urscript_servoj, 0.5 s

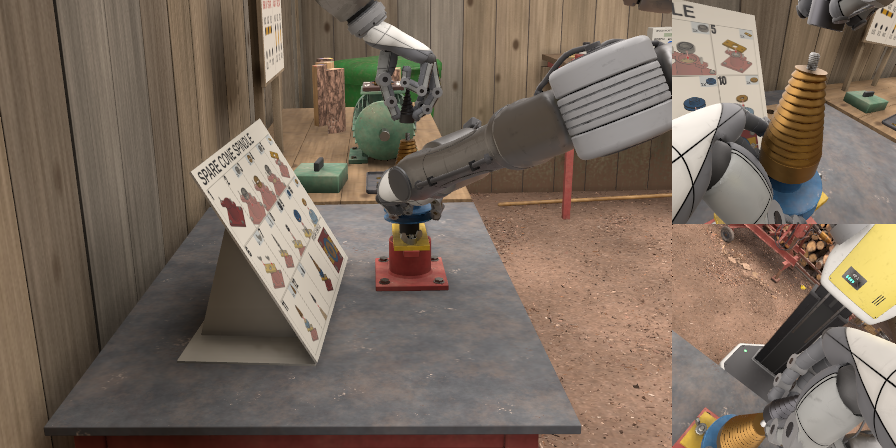R joints 95 33 -78 72 131 -110 -121, 617 -82 286, 0 1 -100, -100 -7 0, 16, tips 16 32 134, 26 63 136, 7 64 134, -11 47 60. L joints 69 42 -87 87 -89 9 -136, 607 -74 123, -21 -69 -69, -93 36 -6, 42, tips 13 -14 133, 26 -96 135, 7 -49 67, -11 -47 60. Torso joints 711. Base. Camera 665 1177 474, 6 -96 -29, -100 -5 -3
servoj([1.6639, 0.5777, -1.3667, 1.2505, 2.2875, -1.9254, -2.1153]) # right
rq_move(216) # right
set_thumb([0.016, 0.032, 0.134]) # right
set_index([0.026, 0.063, 0.136]) # right
set_middle([0.007, 0.064, 0.134]) # right
set_ring([-0.011, 0.047, 0.060]) # right
servoj([1.1994, 0.7309, -1.5244, 1.5141, -1.5471, 0.1516, -2.3811]) # left
rq_move(151) # left
set_thumb([0.013, -0.014, 0.133]) # left
set_index([0.026, -0.096, 0.135]) # left
set_middle([0.007, -0.049, 0.067]) # left
set_ring([-0.011, -0.047, 0.060]) # left
set_torso([0.711])
set_base([0.000, 0.000, 0.0000])

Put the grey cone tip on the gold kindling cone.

servoj([1.6963, 0.5481, -1.4362, 1.2464, 2.2999, -1.9134, -2.1928]) # right
rq_move(253) # right
set_thumb([0.017, 0.056, 0.126]) # right
set_index([0.024, 0.050, 0.130]) # right
set_middle([0.006, 0.055, 0.130]) # right
set_ring([-0.011, 0.046, 0.060]) # right
servoj([1.2006, 0.7310, -1.5236, 1.5131, -1.5425, 0.1562, -2.3825]) # left
rq_move(187) # left
set_thumb([0.005, -0.062, 0.117]) # left
set_index([0.022, -0.037, 0.117]) # left
set_base([0.000, 0.000, 0.0006])
